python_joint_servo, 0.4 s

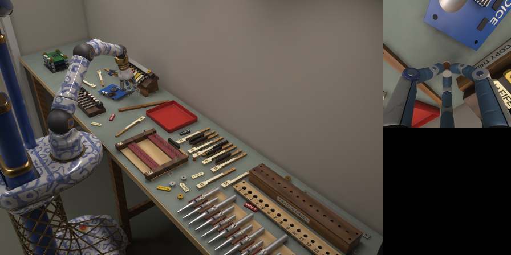R joints -36 46 -4 72 -1 57 19, 566 315 62, 12 0 -99, 96 25 12, 13, tips 0 -15 146, 12 7 146, -12 7 146. Torso joints 518. Base. Camera -316 -1487 1153, 49 66 -57, 80 -60 -2
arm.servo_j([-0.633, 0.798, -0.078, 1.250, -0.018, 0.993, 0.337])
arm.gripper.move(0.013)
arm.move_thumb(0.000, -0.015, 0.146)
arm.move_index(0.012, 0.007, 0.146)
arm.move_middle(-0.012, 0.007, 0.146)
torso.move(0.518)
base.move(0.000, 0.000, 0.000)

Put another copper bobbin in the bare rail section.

arm.servo_j([-0.718, 0.691, -0.033, 1.323, -0.047, 1.022, 0.301])
arm.gripper.move(0.000)
arm.move_thumb(0.000, -0.007, 0.142)
arm.move_index(0.003, 0.002, 0.141)
arm.move_middle(-0.001, 0.001, 0.140)
